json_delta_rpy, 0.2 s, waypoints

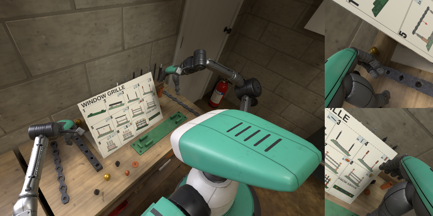R 479 -226 296, 0 0 -100, 100 0 0, 96, tips 15 -12 123, 21 106 124, 4 106 125, -13 107 122, -28 104 102. L 616 224 120, -1 0 -100, -77 64 1, 32, tips 16 -24 124, 23 -70 125, 6 -71 124, -10 -40 65, -21 -39 59. Base. Camera 98 321 815, 41 -57 -71, -71 -69 15

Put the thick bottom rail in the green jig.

{"right": {"position": {"x": -0.1, "y": -0.2, "z": 0.3}}, "left": {"position": {"x": 10.7, "y": -4.9, "z": -19.3}, "rotation": {"roll": -0.3, "pitch": -0.5, "yaw": -9.5}, "grip": 0.41, "thumb": {"thumb_x": -0.5, "thumb_y": 4.2, "thumb_z": 0.7}, "index": {"index_x": 0.4, "index_y": -3.5, "index_z": 0.3}, "middle": {"middle_x": 1.0, "middle_y": -2.6, "middle_z": 1.0}, "ring": {"ring_x": -1.0, "ring_y": 0.0, "ring_z": 1.0}, "little": {"little_x": 0.6, "little_y": 0.0, "little_z": 1.2}}, "base": {"forward": 0.1, "left": 0.0, "turn_left": 0.0}}
